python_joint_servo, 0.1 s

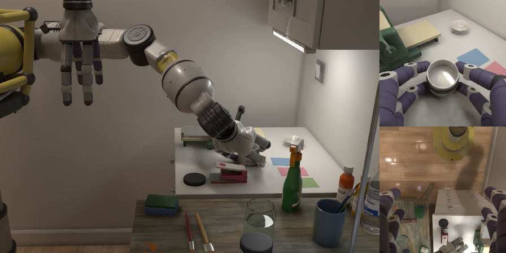R joints 135 16 -104 108 -48 79 154, 467 0 338, 0 0 -100, -33 94 0, 202, tips 29 -117 235, 29 116 235, -29 116 235, -29 -116 235. L joints 95 1 -125 51 -108 94 33, 955 307 46, 24 75 -62, 95 -31 0, 57, tips 29 41 233, 29 -42 233, -29 -46 234, -29 47 234. Torso joints 530. Camera 1107 -1117 675, -24 91 -35, 97 26 1
right.servo_j([2.359, 0.275, -1.814, 1.891, -0.845, 1.371, 2.681])
right.gripper.move(0.202)
right.move_thumb(0.029, -0.117, 0.235)
right.move_index(0.029, 0.116, 0.235)
right.move_middle(-0.029, 0.116, 0.235)
right.move_ring(-0.029, -0.116, 0.235)
left.servo_j([1.662, 0.011, -2.185, 0.890, -1.880, 1.640, 0.581])
left.gripper.move(0.057)
left.move_thumb(0.029, 0.041, 0.233)
left.move_index(0.029, -0.042, 0.233)
left.move_middle(-0.029, -0.046, 0.234)
left.move_ring(-0.029, 0.047, 0.234)
torso.move(0.530)

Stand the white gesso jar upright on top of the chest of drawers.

right.servo_j([2.359, 0.275, -1.813, 1.892, -0.845, 1.370, 2.682])
left.servo_j([1.674, 0.020, -2.158, 0.885, -1.853, 1.643, 0.567])
left.gripper.move(0.042)
left.move_thumb(0.029, 0.029, 0.230)
left.move_index(0.029, -0.022, 0.228)
left.move_middle(-0.029, -0.023, 0.228)
left.move_ring(-0.029, 0.023, 0.228)
